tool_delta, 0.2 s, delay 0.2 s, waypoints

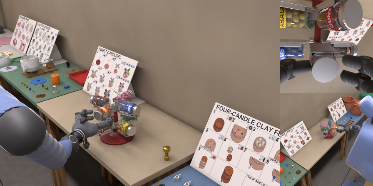R -218 729 1392, 33 3 94, -94 -1 33, 49, tips 0 -37 159, 15 35 162, -15 36 162. Base. Camera 899, -2 41 91, 100 5 0

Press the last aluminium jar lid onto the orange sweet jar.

R500537509500497500501t500500500i500500500m500501500 B500500501
